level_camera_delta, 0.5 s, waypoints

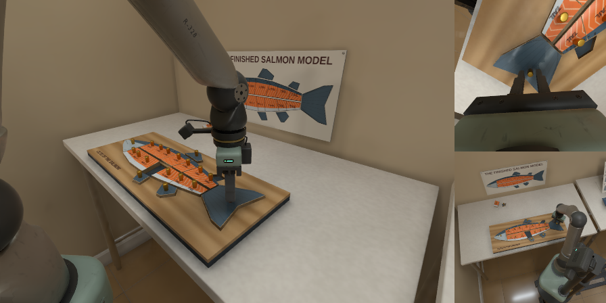R 1 294 424, 1 100 0, 3 0 100, 24. Base. Camera 1172, -1 42 91, 100 2 0

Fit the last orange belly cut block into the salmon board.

R499477500498547492508 B500500500
